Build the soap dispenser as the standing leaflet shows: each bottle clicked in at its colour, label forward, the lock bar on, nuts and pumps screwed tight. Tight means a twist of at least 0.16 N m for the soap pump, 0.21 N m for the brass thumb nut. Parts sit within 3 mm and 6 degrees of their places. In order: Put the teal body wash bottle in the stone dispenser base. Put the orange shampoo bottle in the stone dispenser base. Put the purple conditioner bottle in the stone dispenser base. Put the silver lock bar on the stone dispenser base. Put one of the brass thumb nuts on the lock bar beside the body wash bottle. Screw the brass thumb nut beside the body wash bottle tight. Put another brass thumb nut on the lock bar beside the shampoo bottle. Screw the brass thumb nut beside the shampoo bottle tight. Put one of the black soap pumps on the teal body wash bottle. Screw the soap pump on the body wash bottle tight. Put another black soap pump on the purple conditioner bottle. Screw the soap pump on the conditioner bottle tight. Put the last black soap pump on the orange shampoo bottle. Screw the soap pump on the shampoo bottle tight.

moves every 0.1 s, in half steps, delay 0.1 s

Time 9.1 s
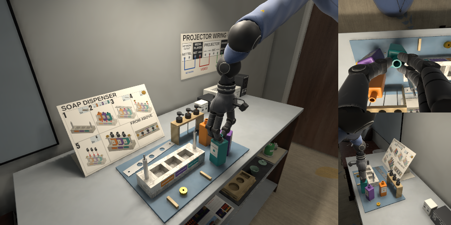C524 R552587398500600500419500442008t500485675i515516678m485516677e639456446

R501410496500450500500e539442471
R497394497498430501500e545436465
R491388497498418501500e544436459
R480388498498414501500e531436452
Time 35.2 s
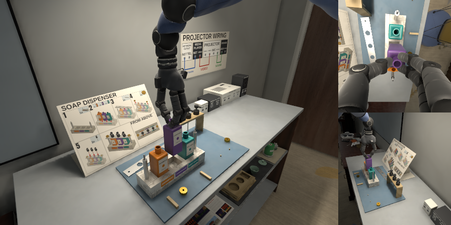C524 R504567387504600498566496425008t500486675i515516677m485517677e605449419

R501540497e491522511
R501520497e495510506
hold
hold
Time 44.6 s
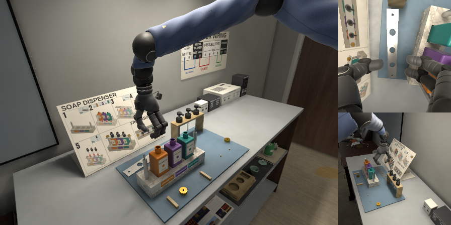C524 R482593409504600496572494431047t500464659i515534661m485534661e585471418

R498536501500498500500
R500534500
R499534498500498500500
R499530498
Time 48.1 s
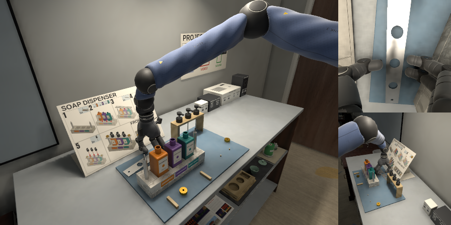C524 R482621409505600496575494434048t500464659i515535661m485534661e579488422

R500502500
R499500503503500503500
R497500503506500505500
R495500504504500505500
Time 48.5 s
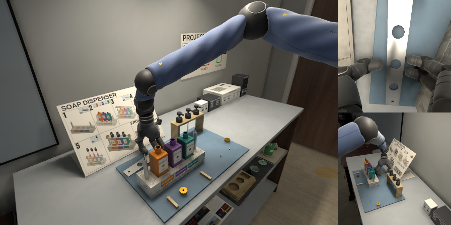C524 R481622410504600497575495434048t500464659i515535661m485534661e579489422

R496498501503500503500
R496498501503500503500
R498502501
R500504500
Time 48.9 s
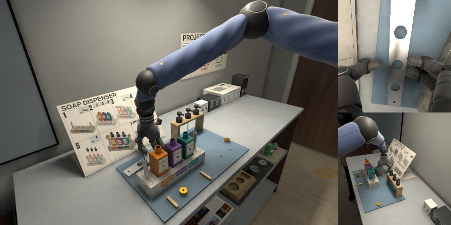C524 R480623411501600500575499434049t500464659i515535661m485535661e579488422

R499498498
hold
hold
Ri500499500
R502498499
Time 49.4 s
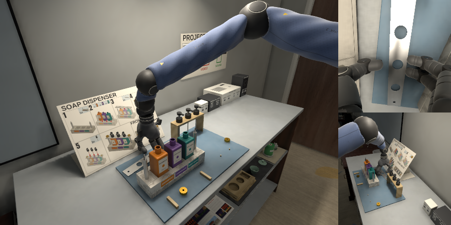C524 R480623411501600500575499434049t500464659i515535661m485535660e579489422

hold
Rt500504500m500496500
Rt500505500m500495500
Rm500500499
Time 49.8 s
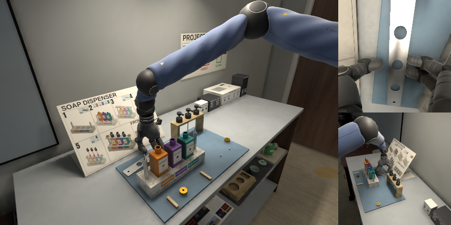C524 R480623411501600500575499434046t500465659i515535660m485534660e580488422

Rt500505500m500502500
Rt500505500
hold
Rt500503500
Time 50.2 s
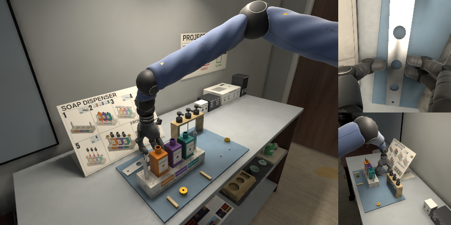C524 R480623411501600500575499434040t500472659i515535660m485534660e580488422

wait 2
Rt500497500m500499500
Rt500499499i500497499m500498499
Rt500502498i500496499m500496499
Rt500504497i500495498m500495498
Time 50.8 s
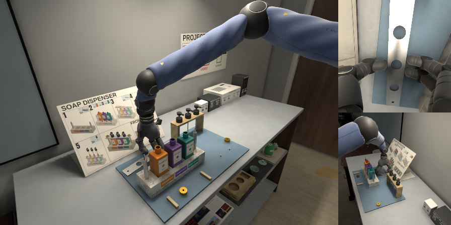C524 R480623411501600500575499434040t500472659i515534660m485534660e580488422

Rt500504499
Rt500501500i500498500m500499500
Ri500499500m500499500
Rt500501499i500499500
R499500498t500501500
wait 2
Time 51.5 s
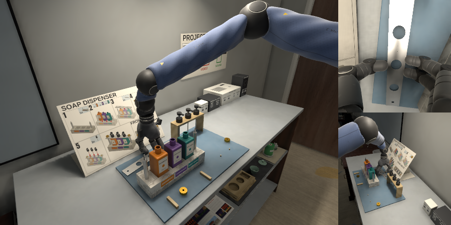C524 R480623411501600500575499434033t500475658i515530659m485530659e580489422

Rm500500501
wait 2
R501492497m500499500
R501484497
R499472496i500499500
R496458495501502502500t500501500i500498500m500499500
R494438494t500502500m500498500
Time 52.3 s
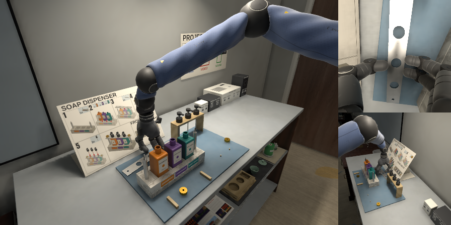C524 R480620411501600500575499434032t500475658i515530659m485530659e580487422

R494438495500502500500t500501501i500496501m500496501
R499466496t500501501m500496501
Rt500501501i500496501m500496501
Ri500495500m500495500
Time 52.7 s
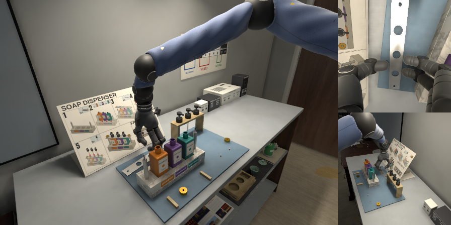C524 R479609410500600500574500432027t500477658i515526660m485526660e582481421

Rt500502500i500495500m500495500
Rt500502500i500495500m500495500
Rt500503500i500495500m500495500
Rt500503500i500495500m500495500
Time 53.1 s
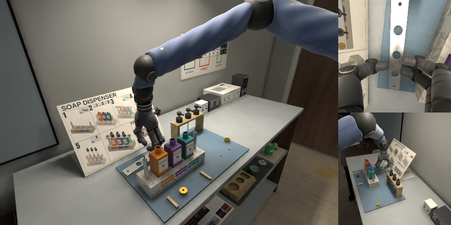C524 R479610410500600500574500432020t500478659i515521660m485521660e582481421

Rt500503500i500495500m500495500
Rt500503500i500495500m500495500
Rt500504500i500495500m500495500
Rt500504500i500495500m500495500
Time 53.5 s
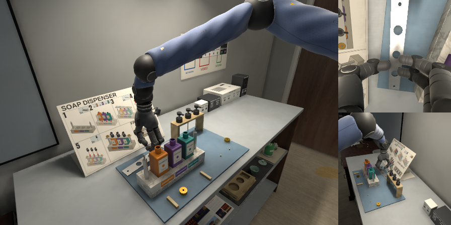C524 R479610410500600500574500432011t500482659i515515660m485515660e582481421

Rt500504500i500495500m500495500
Rt500504500i500495500m500495500
Rt500499500i500502500m500502500
R501500497t500490499i500513500m500513500
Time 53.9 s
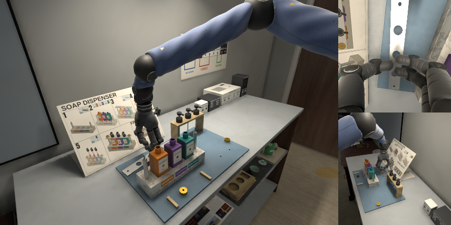C524 R479610410500600500574500432001t500486659i515510660m485509660e582481421

R504502499t500481500i500518500m500518500
R504504499t500480501i500522500m500522500
R504504499
R503506497t500493501
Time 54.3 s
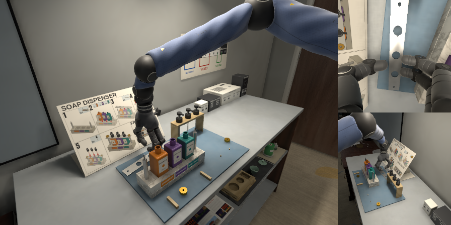C524 R479610410500600500574500432032t500471659i515526660m485525660e582482421

R504506499
R506508498499500498500t500499500
R506508498t500500499
R503510497
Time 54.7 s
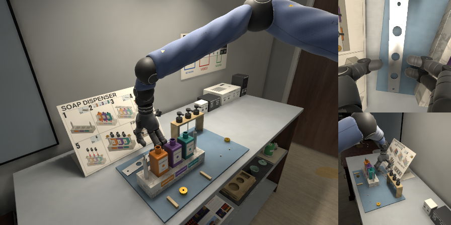C524 R480612410501600500574499432049t500463660i515535660m485534660e582483421

R504510499
R504508499500498500500
R502506499
R501506497
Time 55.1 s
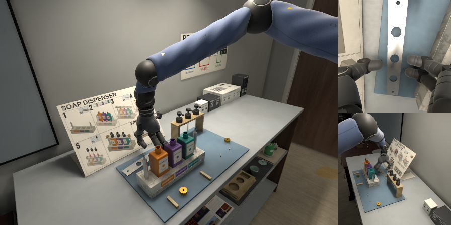C524 R480615410501600499574499433048t500464659i515535660m485535660e581484422

R501508497499500498500
R501506497
R501504497
R501502497
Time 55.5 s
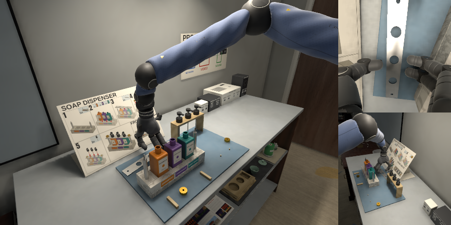C524 R481617410502600499574498433048t500464659i515535660m485535660e581485422

R502502499
R500502500
R499500498
hold
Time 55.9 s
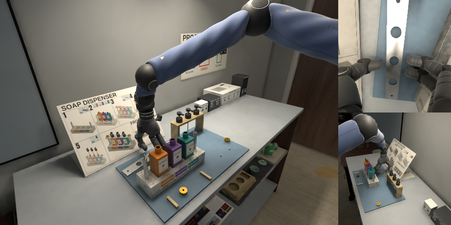C524 R481618410502600499574498433048t500464659i515535660m485535660e580486422

hold
hold
R501500497
R501504497
R501508497
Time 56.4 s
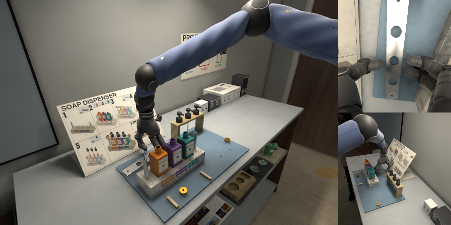C524 R481618410502600499574498433048t500464659i515535660m485535660e580486422

R502510499
R502508499
R499508498
R499506498
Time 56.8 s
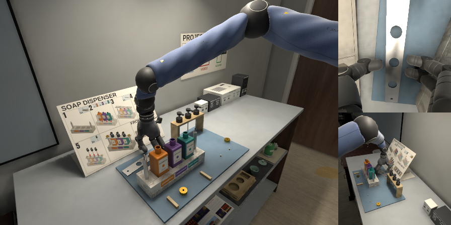C524 R481621410502600499574498433048t500464659i515535660m485535660e580488422

R501506497
R501504497
R501504497
R502502499
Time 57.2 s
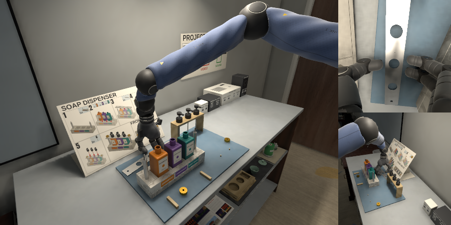C524 R481622410502600499574498433048t500464659i515535660m485535660e580489423

R502502499
R501502497
R501498497
hold
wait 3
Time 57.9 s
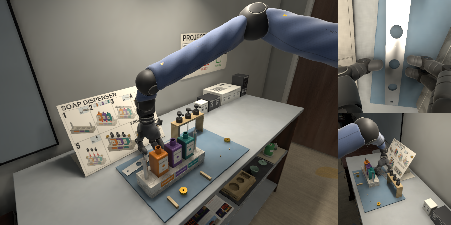C524 R481623410502600499574498433048t500464659i515535660m485535660e580489423

hold
Ri500499500m500499500
Rt500505500i500495500m500495500
hold
Rt500504500i500495500m500495500
Rt500506500i500495500m500495500
Ri500495500m500495500
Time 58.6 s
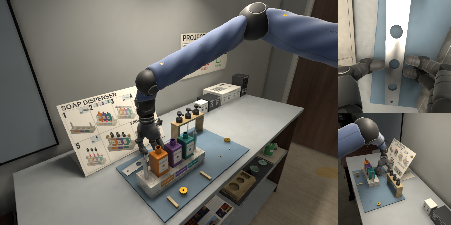C524 R481623410502600499574498433039t500468659i515530660m485529660e580489423

Ri500495500m500495500
Rt500498500i500499500m500499500
Rt500501499i500499499m500498499
Rt500502498i500499499
Rt500504499i500498499m500497499
R500500500t500503499
hold
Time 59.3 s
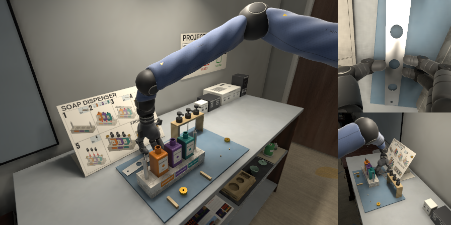C524 R481623410502600499574498433033t500471658i515527660m485527660e580489423

hold
hold
Ri500497500
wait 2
R499498498
R499496498
R501494497
R502492499
R502490499t500504499i500497499m500496499
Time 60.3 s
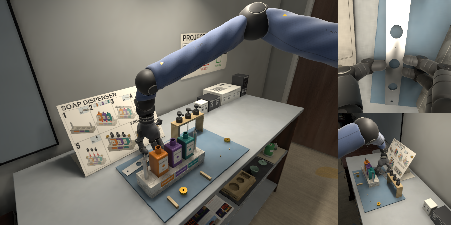C524 R481622410502600499574498433032t500471658i515526660m485526660e580489423

R499486498
R496474495t500505498i500496498
R496460493501502502500t500506498i500495498m500495498
R496440493t500507497
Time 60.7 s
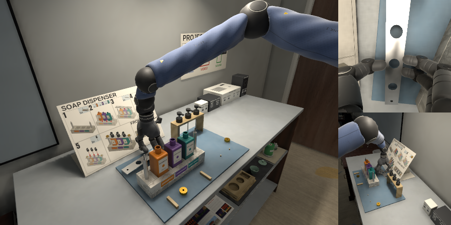C524 R480619410502600499574498433032t500471659i515526660m485525660e580487422

R496422495500504500500i500494498m500494498
R497404497
R503398495499506498500
R515404487499506498500e518444484
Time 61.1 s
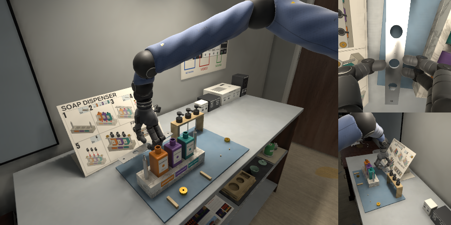C524 R479604409501600499573499431032t500471659i515525660m485525660e583479420

R528416474500506500500
R551432455500506500500
R569448440499506498500
R576460434499506498500
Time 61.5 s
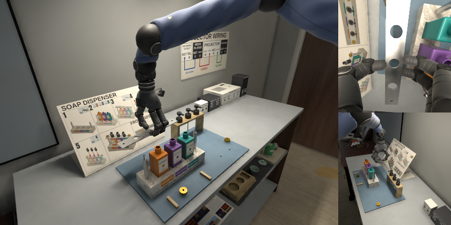C524 R485586403501600499569499428032t500471659i515525660m485525660e590466420

R572470435499506498500
R562482445e530484514
R549496455e520492510
R532512469497502499500e508506512
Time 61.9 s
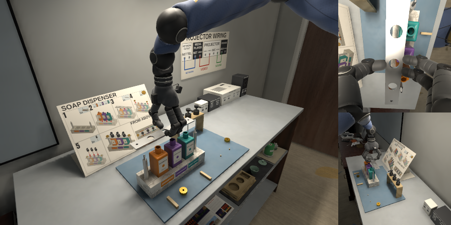C524 R500579390501600500566500425032t500471659i515525660m485525660e600460424

R517518482
R508514491
R503504495499500498500
hold
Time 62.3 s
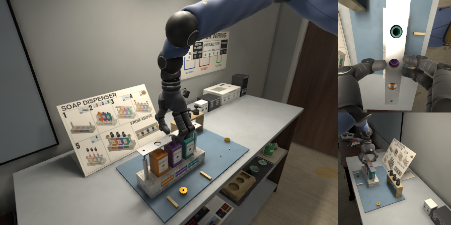C524 R505582386501600499566499425032t500471659i515525660m485525660e602460426

hold
hold
hold
R501500497
R501502497
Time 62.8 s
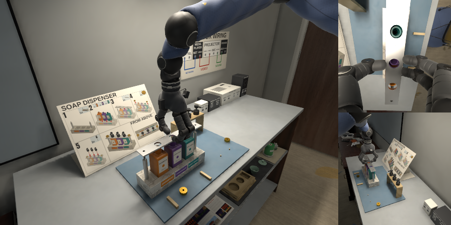C524 R505582386502600499566498425032t500471659i515525660m485525660e601460426

R499504498
R499504498
R499504498
R499504498
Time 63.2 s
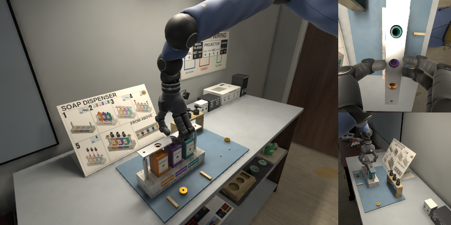C524 R505583386502600499566498425032t500471659i515525660m485525660e601461427

R499506498
R501506497
R501506497
R499508498
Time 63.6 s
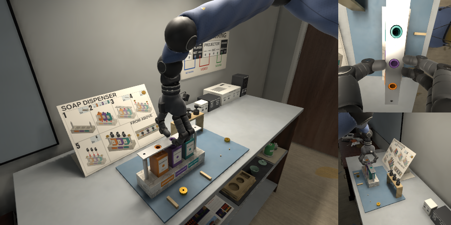C524 R505585386502600499566498425032t500471659i515525660m485525660e600462427

R499508498
R501508497
R501508497
R499506498
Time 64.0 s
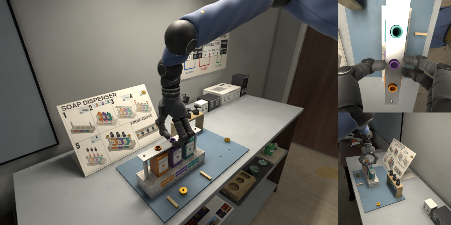C524 R505587386502600499566498425032t500471659i515525660m485525660e600464427

R499506498
R501504497
R501504497
R499502498
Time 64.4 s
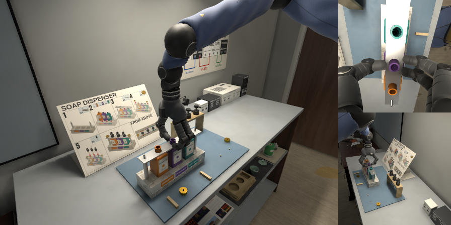C524 R505589386502600499566498425032t500471659i515525660m485525660e599465428

R499498498
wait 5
Rt500506497i500495497m500495498
Rt500503499i500498499m500498499
Rt500499500i500501500m500501500
Rt500498500i500502500m500502500
Rt500496500i500504500m500504500
Rt500492501i500509500m500509500
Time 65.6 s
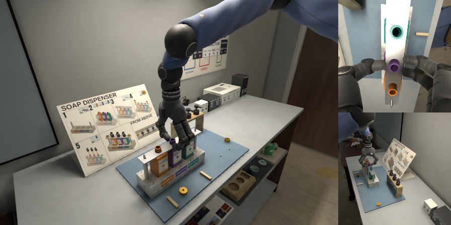C524 R505589386502600499566498425034t500470659i515527660m485527660e599465428

Rt500494500
hold
Ri500502500
R501488496
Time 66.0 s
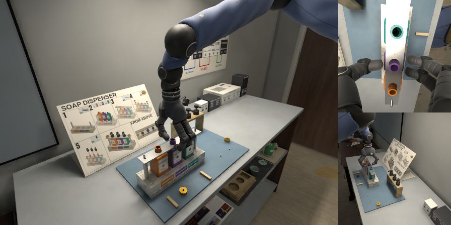C524 R505589386502600499566498425048t500464659i515535661m485535661e599465428

R501474496
R499462498
R499454498
R501456497
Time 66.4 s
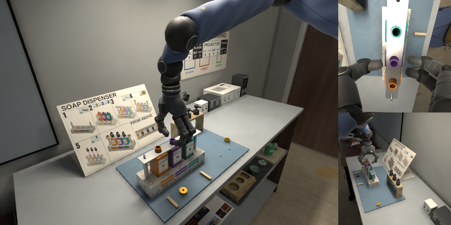C524 R505584386501600499566498425049t500463659i515535661m485535661e601463427

R501464497
R499478496
hold
hold
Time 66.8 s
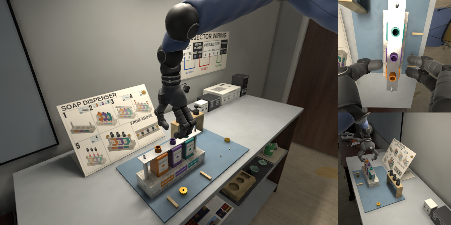C524 R505577386501600499566498425049t500463659i515535661m485535661e603459426

hold
R501498497
hold
Rt500499501i500501501m500501501
Rt500490510i500511509m500511509
Rt500471519i500530518m500530518
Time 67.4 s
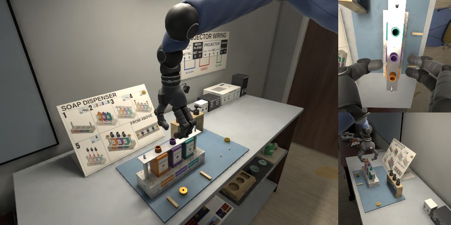C524 R505577386502600499566498425050t500463660i515535661m485536661e603459426

Rt500454516i500545516m500545516
Rt500462509i500538509m500538509
Rt500479501
Rt500488498i500512499m500512499
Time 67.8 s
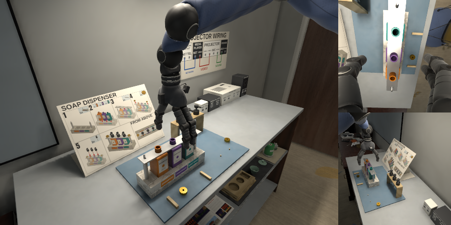C524 R505577386502600499566498425143t500417679i515582679m485583679e603459426

hold
Ri500504499m500504499
hold
R502500499t500507500i500494500m500493500
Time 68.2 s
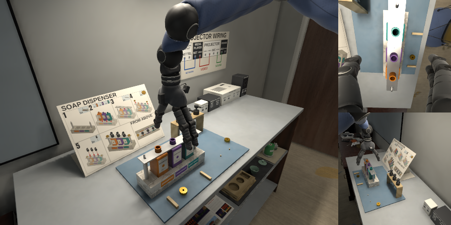C524 R505577386502600499566498425152t500408677i515590678m485591678e603459426

R505500503t500512500i500488500m500488500
R510502505t500511500
R513504507t500509499i500490499m500490499
R516506510t500507499i500490499m500490499
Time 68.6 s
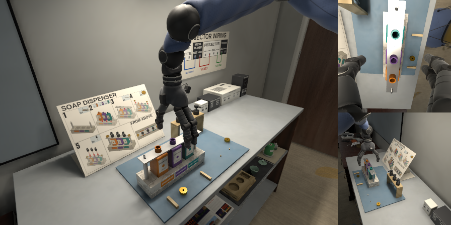C524 R507578387502600499566498425136t500420677i515578679m485579679e604459427

R519506513t500506500i500489500m500489500
R523508514500498500500t500506500i500488500m500489500
R526510515t500507500i500488500m500488500e517500515
R527510519502498499500t500507500i500488500m500489500
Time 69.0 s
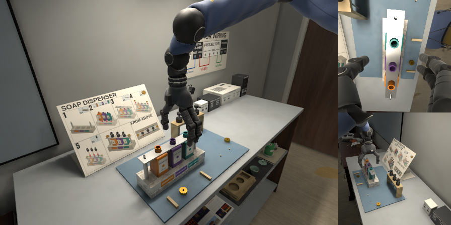C524 R511580390501600499566498425114t500428677i515565678m485565678e607460430

R529510520t500508500i500488500m500488500
R532514521500498500500t500508500i500488500m500488500
R535516525500496500500t500509500i500488500m500488500
R538516526t500509500i500488500m500488500
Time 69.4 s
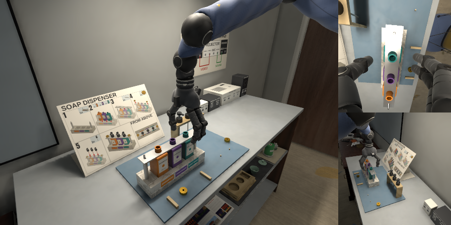C524 R518583396501600499568499426090t500438677i515550678m485551678e613460435

R538514526500498500500t500509500i500488500m500488500
R537514524500498500500t500509500i500488500m500488500
R537514524502496499500t500511500i500488500m500488500
R536514526502496499500t500512500i500489500m500489500e531504519
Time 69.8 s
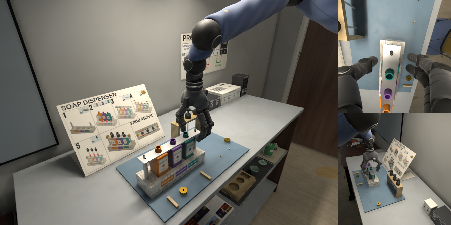C524 R527587402501600500569499428065t500449677i515536678m485537678e620461441

R538514526t500512500i500495500m500495500e534504521
R538514526500498500500t500512500i500496500m500496500e534508523
R538516526500496500500t500501500i500499500m500499500e534508523
R538516526500496500500t500502499i500497499m500496499
